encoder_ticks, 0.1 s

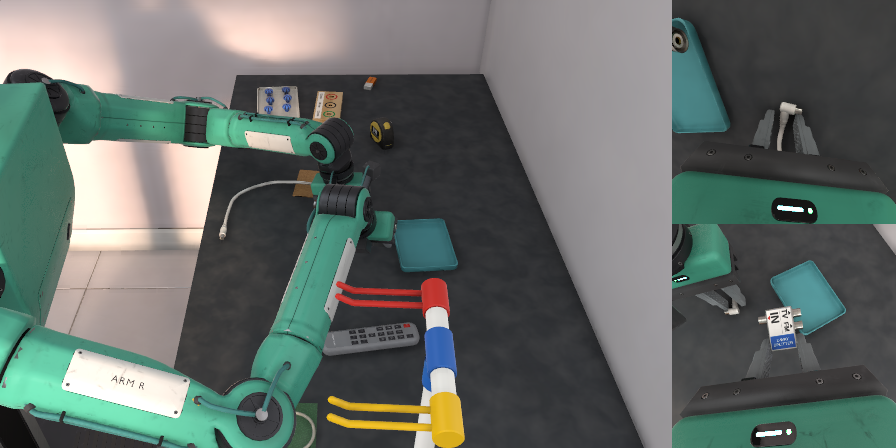R joints 66 12 -67 86 -124 68 -2, 675 111 853, 37 48 -79, 90 -40 17, 34. L joints 51 40 -50 97 58 -94 110, 642 251 777, 18 -7 -98, -91 36 -20, 28. Torso joints 528. Camera 491 -782 1651, 9 76 -64, 99 -11 1
2803,2183,1281,3031,634,2822,2025,34,2627,2505,1484,3151,2706,981,3301,28,528

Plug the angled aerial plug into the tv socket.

2803,2183,1281,3031,634,2821,2025,0,2627,2503,1485,3151,2705,980,3307,0,528
